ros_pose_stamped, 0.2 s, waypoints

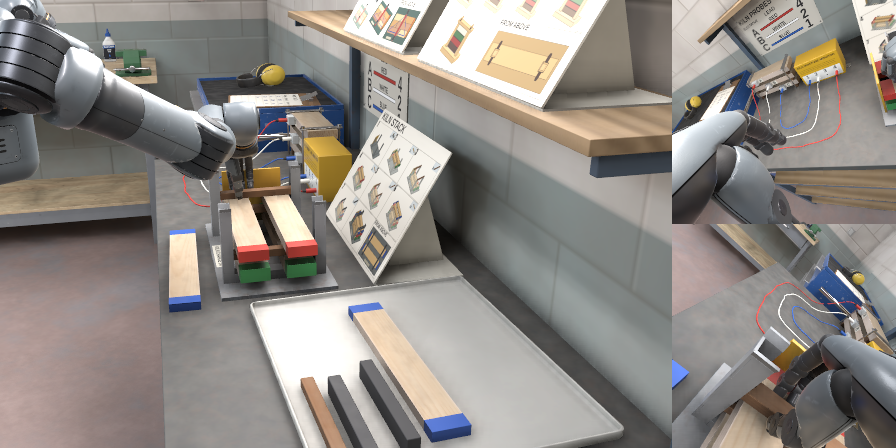R 671 82 111, 7 1 -100, 57 82 5, 14, tips 17 30 123, 25 61 124, 6 61 124, -14 62 120. L 481 397 337, 0 0 -100, -100 0 0, 96, tips 17 13 122, 29 -106 123, 6 -107 125, -18 -107 121. Camera -332 -1139 625, 69 63 -36, 67 -74 0
right_pose: {position: {x: 0.6705, y: 0.0822, z: 0.1107}, orientation: {x: 0.299, y: 0.954, z: 0.014, w: 0.032}}
right_gripper: {position: 0.0139}
right_thumb: {thumb_x: 0.0169, thumb_y: 0.0305, thumb_z: 0.1228}
right_index: {index_x: 0.0247, index_y: 0.0606, index_z: 0.1244}
right_middle: {middle_x: 0.0056, middle_y: 0.0613, middle_z: 0.1241}
right_ring: {ring_x: -0.0139, ring_y: 0.0621, ring_z: 0.1201}
left_pose: {position: {x: 0.4808, y: 0.3975, z: 0.3367}, orientation: {x: 0.707, y: -0.707, z: 0.000, w: 0.000}}
left_gripper: {position: 0.0960}
left_thumb: {thumb_x: 0.0169, thumb_y: 0.0127, thumb_z: 0.1219}
left_index: {index_x: 0.0291, index_y: -0.1060, index_z: 0.1235}
left_middle: {middle_x: 0.0056, middle_y: -0.1069, middle_z: 0.1246}
left_ring: {ring_x: -0.0180, ring_y: -0.1070, ring_z: 0.1210}

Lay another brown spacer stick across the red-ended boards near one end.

right_pose: {position: {x: 0.6706, y: 0.0823, z: 0.1125}, orientation: {x: 0.300, y: 0.953, z: 0.014, w: 0.033}}
right_gripper: {position: 0.0135}
right_thumb: {thumb_x: 0.0169, thumb_y: 0.0294, thumb_z: 0.1228}
right_index: {index_x: 0.0247, index_y: 0.0616, index_z: 0.1244}
right_middle: {middle_x: 0.0056, middle_y: 0.0622, middle_z: 0.1241}
right_ring: {ring_x: -0.0139, ring_y: 0.0631, ring_z: 0.1202}
left_pose: {position: {x: 0.4806, y: 0.3975, z: 0.3367}, orientation: {x: 0.707, y: -0.707, z: 0.000, w: 0.000}}
